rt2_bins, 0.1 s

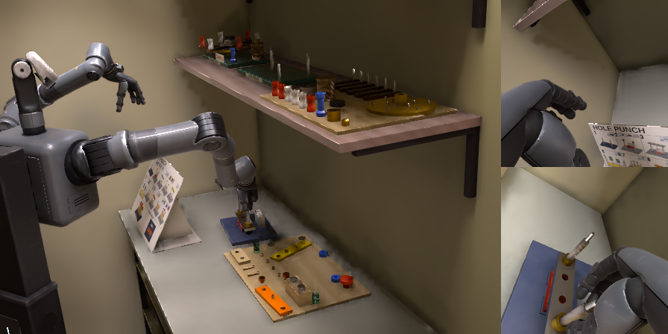R 628 -325 937, 2 0 -100, 92 40 2, 27, tips 17 25 124, 25 69 125, 6 69 125, -13 40 67. L 556 88 1315, 0 0 -100, -100 0 0, 96, tips 17 13 122, 29 -106 123, 6 -107 125, -18 -107 121. Base. Camera -1045 -1360 1779, 81 49 -33, 49 -87 -7

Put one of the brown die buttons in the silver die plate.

0 127 127 139 128 128 126 185 128 128 128 128 128 128 128 128 128 128 128 128 128 128 128 128 128 128 0 128 128 128 128 128 128 128 128 128 128 128 128 128 128 128
